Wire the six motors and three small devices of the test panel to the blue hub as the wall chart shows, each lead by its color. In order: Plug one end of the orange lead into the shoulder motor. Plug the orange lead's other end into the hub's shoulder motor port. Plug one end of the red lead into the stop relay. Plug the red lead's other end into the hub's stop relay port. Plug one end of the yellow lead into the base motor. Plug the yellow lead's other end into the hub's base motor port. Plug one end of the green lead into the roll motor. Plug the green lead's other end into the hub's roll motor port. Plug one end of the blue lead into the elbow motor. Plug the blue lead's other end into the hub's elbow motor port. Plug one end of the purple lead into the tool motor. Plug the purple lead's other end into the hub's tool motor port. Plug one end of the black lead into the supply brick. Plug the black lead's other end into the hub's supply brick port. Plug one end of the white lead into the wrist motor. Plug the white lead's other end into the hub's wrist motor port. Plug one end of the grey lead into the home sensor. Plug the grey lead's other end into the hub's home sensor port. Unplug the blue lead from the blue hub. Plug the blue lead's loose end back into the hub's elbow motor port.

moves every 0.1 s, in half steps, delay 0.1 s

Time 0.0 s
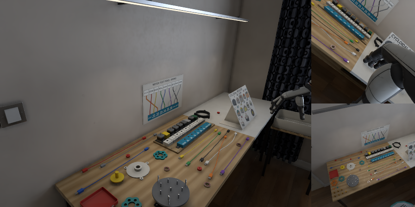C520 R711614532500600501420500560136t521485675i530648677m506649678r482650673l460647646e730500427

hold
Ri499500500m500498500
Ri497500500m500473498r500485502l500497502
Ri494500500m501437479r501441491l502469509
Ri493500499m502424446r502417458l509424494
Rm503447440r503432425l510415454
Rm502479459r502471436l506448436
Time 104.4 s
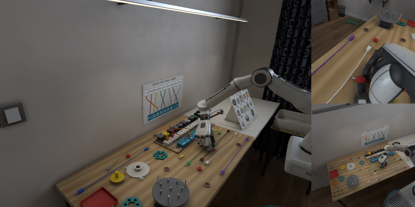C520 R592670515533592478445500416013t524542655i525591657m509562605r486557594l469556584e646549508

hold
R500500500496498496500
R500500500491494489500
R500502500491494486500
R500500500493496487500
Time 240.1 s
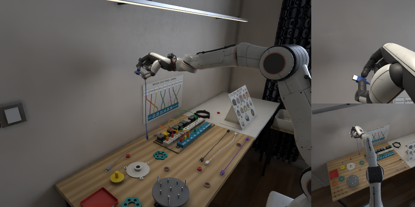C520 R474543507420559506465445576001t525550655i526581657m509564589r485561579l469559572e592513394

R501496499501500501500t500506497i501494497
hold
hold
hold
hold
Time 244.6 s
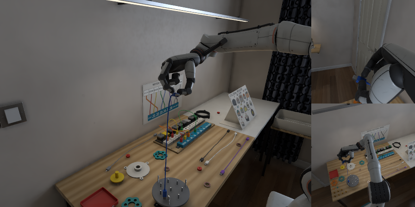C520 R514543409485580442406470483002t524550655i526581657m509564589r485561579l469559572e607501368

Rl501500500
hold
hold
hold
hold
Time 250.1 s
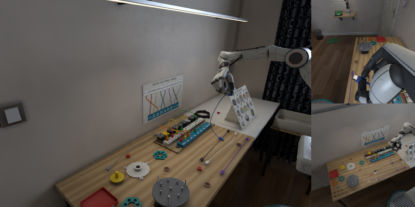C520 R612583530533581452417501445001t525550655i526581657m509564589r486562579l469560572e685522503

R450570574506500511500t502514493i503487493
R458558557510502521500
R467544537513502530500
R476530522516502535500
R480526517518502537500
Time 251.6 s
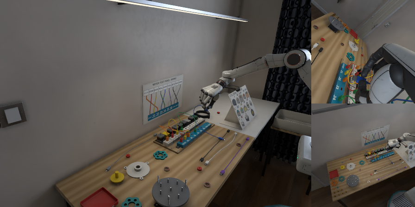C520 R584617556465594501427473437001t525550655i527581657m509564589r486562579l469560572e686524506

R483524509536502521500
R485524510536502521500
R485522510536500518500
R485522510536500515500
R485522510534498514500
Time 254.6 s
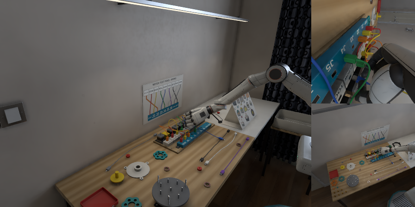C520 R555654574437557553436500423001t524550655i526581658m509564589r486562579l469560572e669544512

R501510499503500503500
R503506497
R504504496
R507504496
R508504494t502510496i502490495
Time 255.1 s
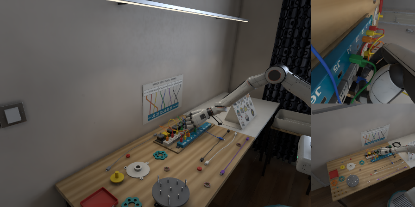C520 R555656574436554554436501424001t523550655i526581658m509564589r486562579l469560572e668546513

R507504496t503511495i502489494
R507502496t503512494i502487493
Rt503514493i502486492
Rt503515493i503485492
hold
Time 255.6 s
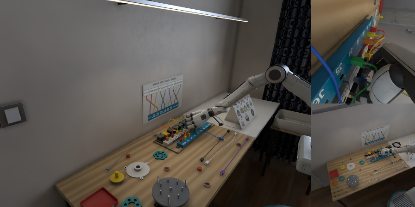C520 R557657573436555554436501424001t523550655i526581658m509564589r486562579l469560572e669545513

hold
hold
hold
hold
R501494499
R501488499
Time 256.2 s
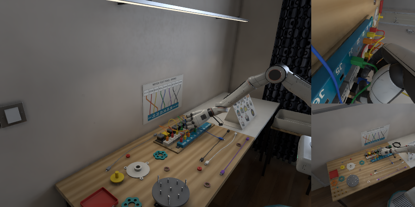C520 R557657573436555554436501424001t522550655i526580658m509564589r486562579l469560572e669545513

R500476500t503514494i502487493
R500470500t503510496i502490495
R501478499t503508496i502492496
hold
hold
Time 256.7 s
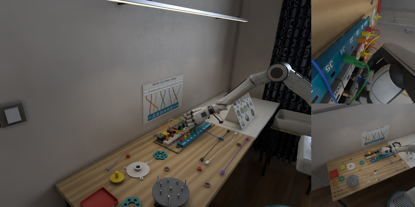C520 R557652573436555554436501424001t524550656i526580658m509564589r486562579l469560572e670542512

R501498501
hold
R500504500499502504500
R499510501497506509500
R499516504497508509500t501509496i501491496
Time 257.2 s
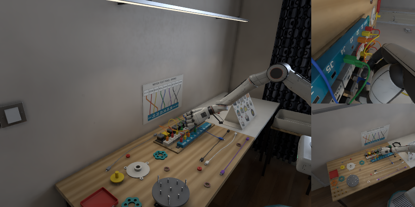C520 R556653573436554555435499424001t524549656i526580658m509564589r486562579l469560572e670543512

R499514504499506507500
R500510500i501492496
R501508499
R503504497
R504504499
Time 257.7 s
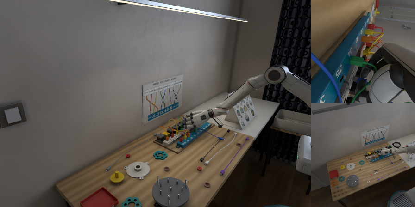C520 R556656574436552556432496427001t524550656i526580658m509564589r486562579l469560572e668546513

R504502499
R506502497
Rt501510496i501491495
R503502497t502512495i502489494
R503502497t502513494i502488493
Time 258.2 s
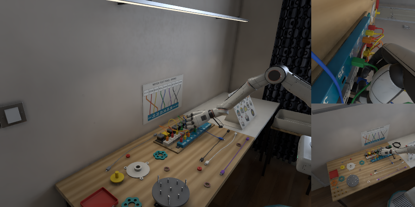C520 R556657573436552556432496427001t524550656i526580658m509564589r486562579l469560572e668546513

Rt502515493i503487492
Rt503516492i503485491
hold
hold
R504502499
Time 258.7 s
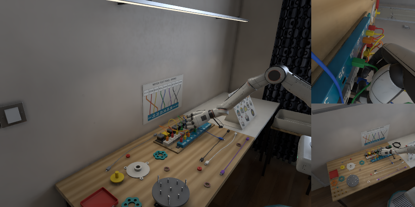C520 R556657573436552556432496427001t523549656i526580658m509564589r486562579l469560572e668546513

hold
R506504497
R503504497
R503504497
R501504499
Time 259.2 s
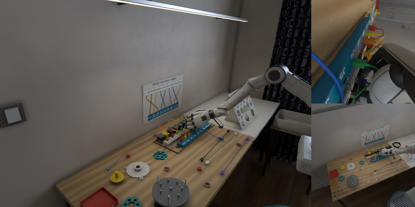C520 R557657573436552556432496427001t523549656i526580658m509564589r486562579l469560572e668546513

R503506500
R503506500
hold
R501504499
hold
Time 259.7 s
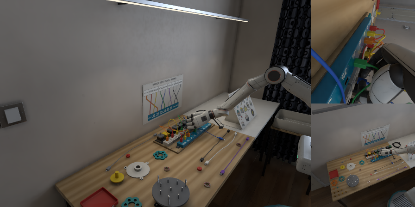C520 R557658573436552556432496427001t523550656i526580658m509564589r486562579l469560572e668546513

hold
R503500500r500500501
R503496500t502512494i502490494m500499504r500499502l501499502
Rt502505497i501498497m500499508r500497509l502497508
R501492499t501499499i500504499m500498514r500498509l501498508
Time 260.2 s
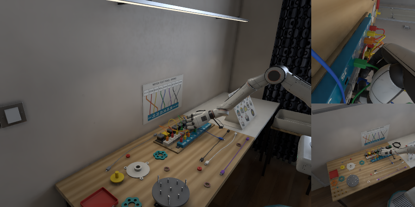C520 R557658573436552556432496427001t524549656i526580658m509563591r486561581l469559573e668546513

R500482500i500505499r500498506l501498509
R497474503i499505500m500500507r500500503l500499506
R493472510501496499500i499502500m500500503r500500503
R492478514m500500502r500500503
R496486510i500499500r500500503
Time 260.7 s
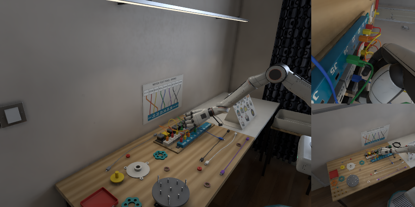C520 R555653574435552556433497425004t524549655i525586657m509561605r486558591l469556584e669545513

Rr500499502
hold
Rr500499501
hold
hold
R501498499
R500498497
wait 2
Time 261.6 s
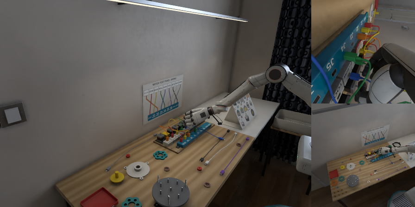C520 R555652575435552555433496425004t524548655i525585657m509561605r486557594l469556585e669545513

hold
Rt500505500i501495500
hold
Ri501495500
Rt500503500i500495500
Rt500503500i500495500
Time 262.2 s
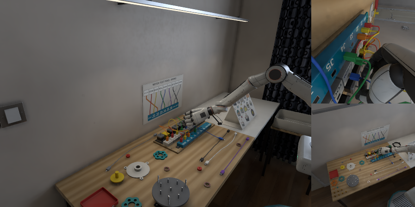C520 R555652575435552555433497425000t525553655i526580657m509561605r486557594l469556585e669545513

Rt500504500i500495500
Rt500499499i500499499
Rt501507496i502492496m500501498r500500498l501500498
Rt502515492i503485491m500500496r500500496l501500496
Rt503520489i504481488m500500495r500500496
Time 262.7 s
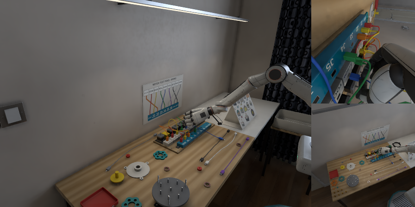C520 R555652575435552555433497425000t525555654i527576657m509562604r486557592l470556584e669545513

R501500499t502518490i503483489m500500495r500500496l501501496
R503504500t503519490i504483489m500500495r500500496l501501496
R503508500m500500496r500501496
R503514500t502519490m500500496r500501496l500501497
R501516499500498500500m500500496r500501496l500501497
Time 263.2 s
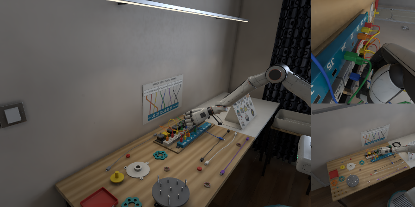C520 R555653575435552555433497425000t524556654i526575656m509562597r486557586l470557578e669545513

R503518497m500500496r499501496l500501497
R506520497m500500496r499501497l500501497
R506522497
R506524497m500502498r500502498l500501498
R507522498
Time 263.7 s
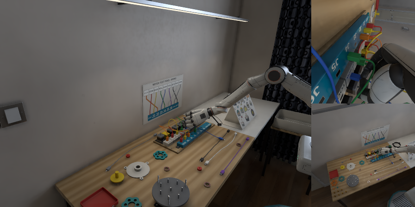C520 R555654575434552555434497425000t523556654i526575656m510562590r486558581l469559573e669547514

R507524498
Rm500501499r499502499
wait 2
R507514498t504515492i503485491m500499501r500500501l500500501
R507506498t502504497i501497496m500497505r500499502l501499502
R508502497t502491500i499510499m499499509r500498507l501497506
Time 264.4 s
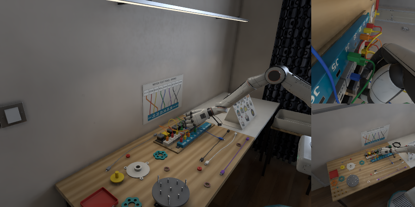C520 R555654575434552555434497425000t524556654i527576656m510564589r485561580l468559573e669547514

R513500493t501486502i498514500m499498512r500497508l501497510
R522486483t500484503i497515502m500498507l501498508
R534472474500500500500t500491501i498508501m500500503r500500503l501499505
R549458461496500496500t500498499i500501500m500500503r500500503l501500502
R556452454491498492500t500502499m500501504r500500503l501500502
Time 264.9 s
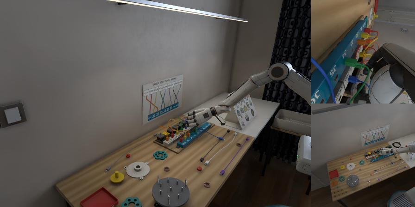C520 R561651571435553555434496425015t524541655i524592656m509561601r486558589l470556583e671541512

R543456461487498485500r500500503
R525470477480498478500t500501500i500499500r500500503
R517478486478496476500r500499502
R517478488480496475500
R518478487481498476500
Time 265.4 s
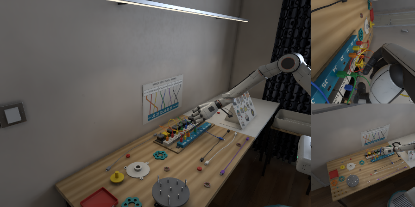C520 R570643562443569544436496424012t524543655i525591656m509562605r486557594l470556585e678529506

R517476486481498476500
R518480484481498476500
R520484486480498475500
R522488483478498473500
R528492480477496472500
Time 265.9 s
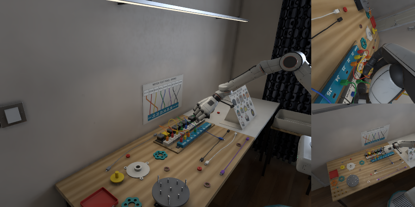C520 R576639558460587529436497423012t524543655i525591656m509562605r486557594l470556585e679527504

R531494477475496468500
R532494478474496466500
R532494475474496464500
R535496473474496464500
R536498471471496461500
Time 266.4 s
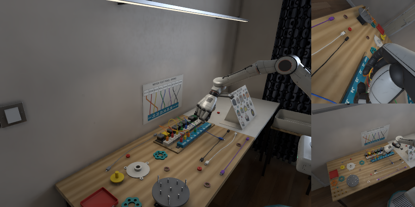C520 R586639550488599507439498421012t524543655i525591656m509562605r486557594l470556585e676532507

R538498473470496459500
R539500471471496458500
R539502471473496459500
R539504471474496461500
R536504474474496464500
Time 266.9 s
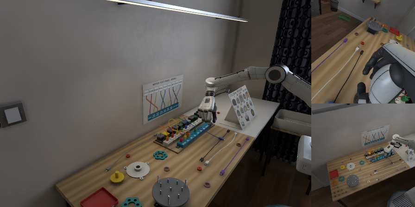C520 R598638541524596483441500419012t524543655i525591656m509562605r486557594l470556585e668545513

R531502477478496468500
R522502483483496475500
R517502486488498483500
R513502490493498490500
hold
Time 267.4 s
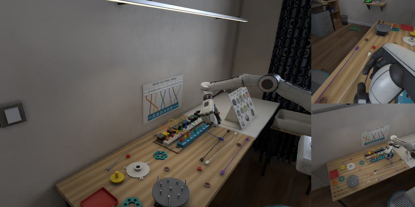C520 R605639536544585470444501417012t524543655i525591656m509562605r486557594l470556585e663559516

R503500497499500496500
hold
R501500499500500500500
hold
hold
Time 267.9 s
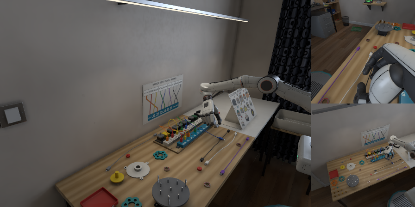C520 R605639536546583470444501417012t524543655i525591656m509562605r486557594l470556585e663561516

B501499500
B506492500
B514480500
B520469500
B522467500
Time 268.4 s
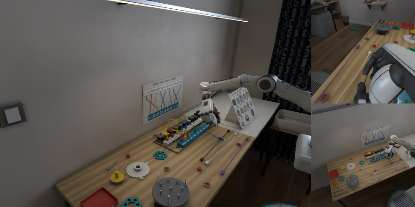C520 R605639540546584470444502417012t524543655i525591656m509562605r486557594l470556585e663561521

B517474500
R501496496 B508488500
hold
hold
hold
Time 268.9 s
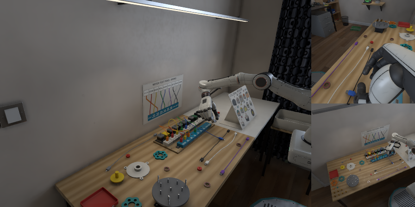C520 R607638553546583470444501417012t524543655i525591656m509562605r486557594l470556585e664560534

hold
hold
hold
R504518499
R507540496
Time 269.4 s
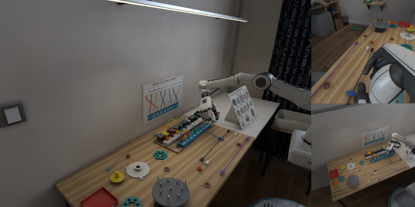C520 R607639553546583470444501417012t524543655i525591656m509562605r486557594l470556585e664561533

R510564496497500500500
R508576494
R510576496500500503500
R508560494
R507542496503500503500
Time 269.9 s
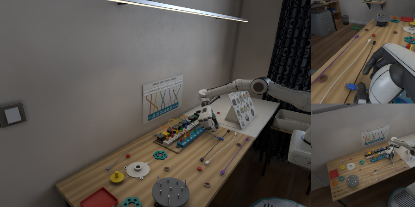C520 R608657552546583468444500417012t524543655i525591656m509562605r486557594l470556585e663568535

R504526499
R501510499
R501502499
hold
hold
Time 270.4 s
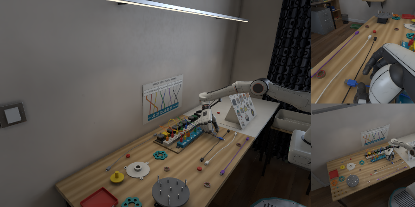C520 R609663552545584469444500417012t524543655i525591656m509562605r486557594l470556585e663570536

R514500491501498501500
R527504484501496501500
R531510483501494501500
R527518484
R518524490
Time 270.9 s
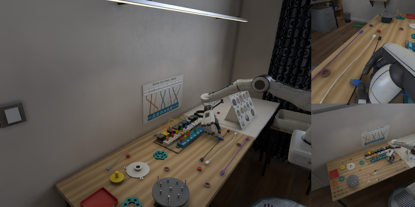C520 R614665549546584471446500416012t524543655i525591656m509562605r486557594l470556585e663565535

R510524496500498500500
R504520499
R501512499
R500504500
R501500499
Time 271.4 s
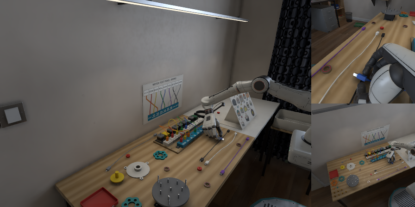C520 R615670548546584472447500415012t524543655i525591656m509562605r486557594l470556585e663566535

hold
hold
hold
hold
hold
R500484500
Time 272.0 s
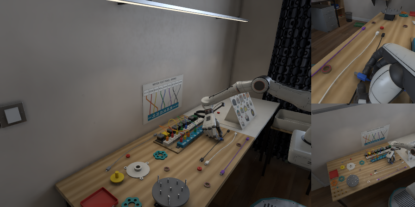C520 R615670548546584472447500415012t524543655i525591656m509562605r486557594l470556585e663566535

R500470500500502500500
R500470497500510500500
R500480494499520501500
R497490494499524501500
R499496496500522500500
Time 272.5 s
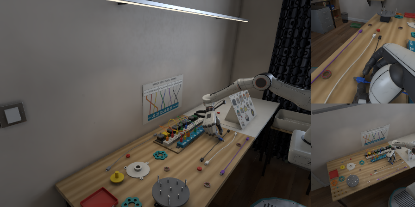C520 R615665547544584468441500419012t524543655i525591656m509562605r486557594l470556585e665560535

R500510497500514500500
R501522499
R501524499
R501514499
R501506499
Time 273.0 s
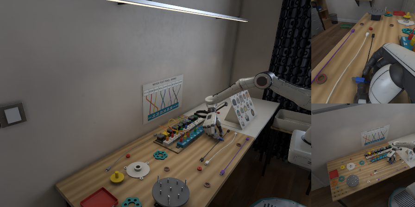C520 R614669546540584463432500426012t524543655i525591656m509562605r486557594l470556585e667560536

hold
hold
hold
Rt500504500i500495500
hold
Rt500504500i500495500
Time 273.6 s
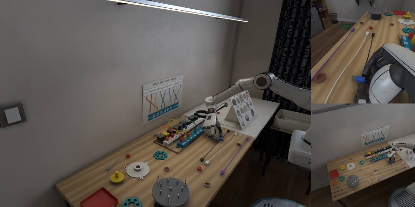C520 R614670546540584463432500426012t524543655i525590656m509562605r486557594l470556585e667560536

Rt500503500i501495500
Ri501495500
Rt500503500i501495500
Rt500503500i500495500
Rt500504500i500495500
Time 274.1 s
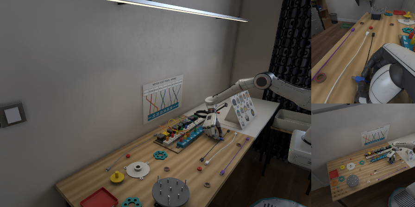C520 R614670546540584463433500426002t524549655i526582657m509562605r486557594l470556585e667560536

Rt500500499i500499500
Rt501505497i501495497m500500499r500500498l500500499
Rt501510496i502490495m500500496r500500496l500500496
Rt501512495i502488494m500500495r500500496l501500496
R501494499t501512495m500500495r500500496l501501496
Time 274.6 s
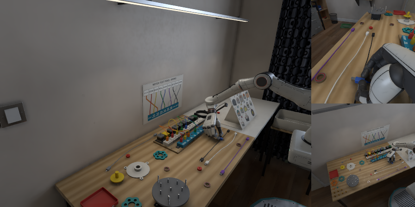C520 R614670546540584463433500426000t524551654i526579657m509562603r486557592l470556583e667560536

R501484499t501509496i501491495m500500495r500500496l501501496
R501474499t501507497i501493496m500500496r500501496
R503468500m500500496r500501496l500501497
R503472500m500500496r500501496l500501497
R501486499m500500496r500501496l500501497
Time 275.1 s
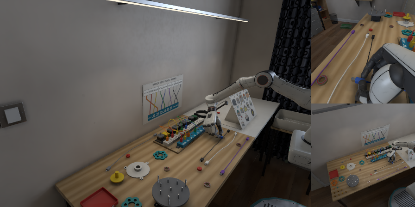C520 R614665546540584464433500426000t524551655i526579657m509562596r486557585l470557577e667557535

Rm500500496r500501497l500501497
hold
Rm500502498r499502498l500501498
hold
hold
R501468501m500501499r500502499
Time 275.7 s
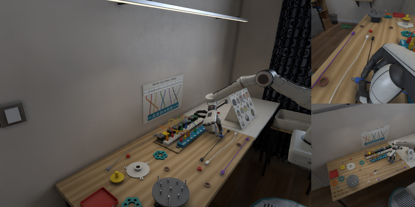C520 R614663546540584463433500426000t524551655i526579657m510563590r486560580l469559572e667556535

R501436501
R500412500t501508497
R501406499t502509496i502491496
R501416499t502511495i502490495
R501436499t502512495i502489494
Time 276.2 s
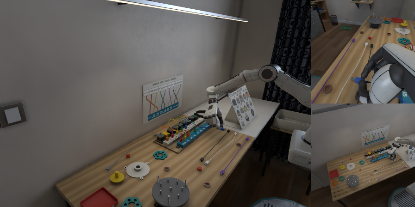C520 R614647547539585464433500426000t524551655i526579657m510564589r486561579l469559572e671546532

R501466499t502513494i502487493
R501488499t502515493i503486492
hold
Rt502511495i502490494
Rt500507497i500493496
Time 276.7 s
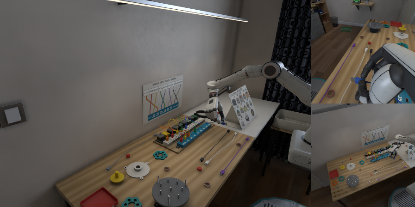C520 R614638546540584464433500426000t524551655i527578657m510564589r486561579l469559572e672543530

hold
hold
Rt501507496 B504500500
B515499500
B530498500
